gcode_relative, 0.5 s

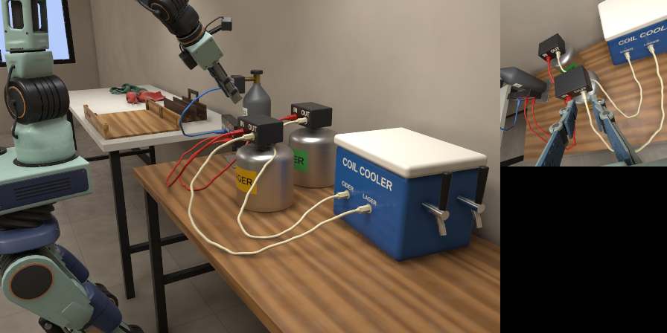R 444 -200 366, 64 12 -76, -14 -95 -27, 30. Base. Camera -205 -1123 542, 58 75 -32, 79 -61 -1

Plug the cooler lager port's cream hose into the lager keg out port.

G91 G1 X-3.3 Y-2.3 Z7.4 A-0.1 B-0.1 C-0.1 S29.8
